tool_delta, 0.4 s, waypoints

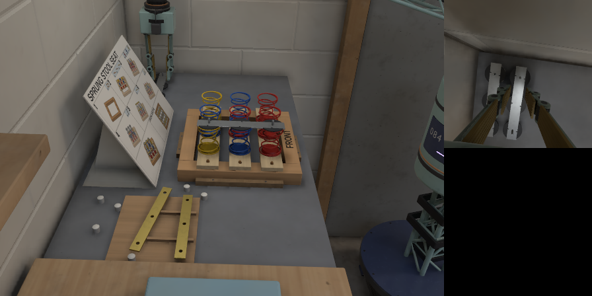R -215 684 1553, 0 100 0, 100 0 -2, 43. Base. Camera 1575, 1 55 84, 100 -2 0

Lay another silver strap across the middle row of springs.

R500500510500500500500 B500500500
